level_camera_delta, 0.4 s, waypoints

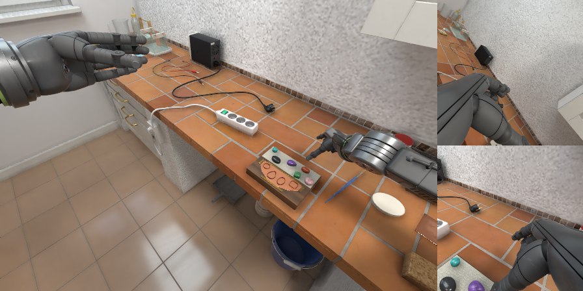R 290 419 413, -40 84 36, 57 -8 81, 60, tips 13 -11 103, 13 88 104, 5 37 63, -9 34 56, -18 33 50. L -106 93 264, 97 12 21, 23 -11 -97, 81, tips 13 10 103, 18 -89 104, 3 -89 105, -11 -90 102, -24 -88 86. Base. Camera 542, 0 71 71, 100 0 0

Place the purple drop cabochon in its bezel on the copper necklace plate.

R497509495494504504499t500500500i501501500m500500500r500500500l501500500 L500500500500500500500 B500500500
